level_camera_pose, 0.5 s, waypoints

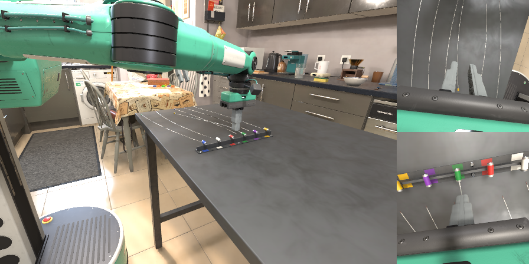R 133 237 651, 0 100 -1, -87 -1 -49, 0. L -59 107 873, 32 86 -40, -78 0 -62, 20. Camera 1124, 1 37 93, 100 -2 0
R533559413500600499413499451000 L485527468532586460422500438020

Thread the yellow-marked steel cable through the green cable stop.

R535559410 L485527468532586460421500438020
